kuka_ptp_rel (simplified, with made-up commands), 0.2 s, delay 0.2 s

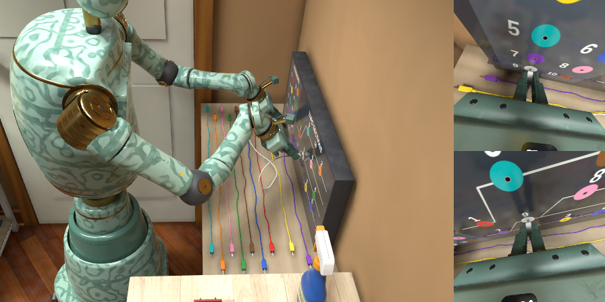R joints 53 8 -55 84 32 -96 -93, 624 -46 127, 71 -4 -70, -7 -100 0, 11. L joints 38 24 -33 85 34 -70 -131, 642 225 64, 70 -3 -71, -5 -100 -1, 11. Torso joints 328. Base. Camera 258 -1037 1026, 11 74 -66, 99 -12 4

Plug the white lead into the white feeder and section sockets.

R: PTP_REL {A1 0.62, A2 0.07, A3 -0.64, A4 -1.81, A5 -1.23, A6 2.93, A7 -0.43}
R: GRIP(0.0)
L: PTP_REL {A1 0.96, A2 -0.51, A3 -0.51, A4 -2.41, A5 -0.83, A6 2.50, A7 -1.00}
L: GRIP(0.3)
